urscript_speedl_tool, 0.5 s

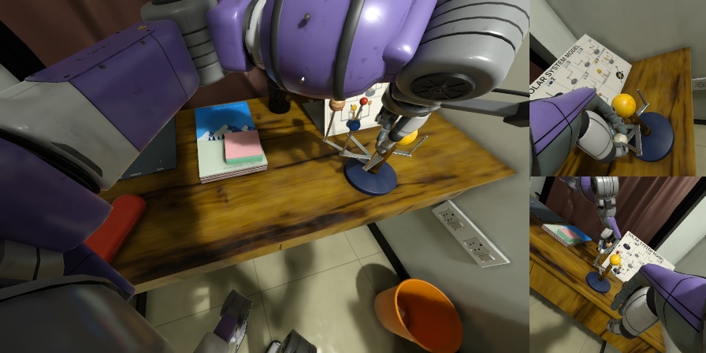R 434 216 1, -9 97 24, -33 -26 91, 14, tips 15 32 125, 21 61 126, 4 61 126, -12 62 122. L 234 252 257, 3 100 2, -54 3 -84, 12, tips 15 -32 124, 24 -57 125, 5 -61 125, -10 -43 56. Base. Head 30 55. Camera 417, 0 82 57, 100 0 0

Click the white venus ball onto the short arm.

speedl(in_tool([0.000, 0.000, 0.000, 0.00, 0.00, 0.00]), a=5) # right
rq_move(216) # right
set_thumb([0.000, 0.000, 0.000]) # right
set_index([0.000, 0.000, 0.000]) # right
set_middle([0.000, 0.000, 0.000]) # right
set_ring([0.000, 0.000, 0.000]) # right
speedl(in_tool([0.000, -0.001, -0.013, 0.00, 0.00, 0.00]), a=5) # left
rq_move(255) # left
set_thumb([-0.002, 0.004, 0.000]) # left
set_index([0.000, 0.002, -0.003]) # left
set_middle([0.000, -0.002, 0.000]) # left
set_ring([0.000, 0.000, 0.000]) # left
set_base([0.000, 0.000, 0.000])
set_head([0.00, 0.00])
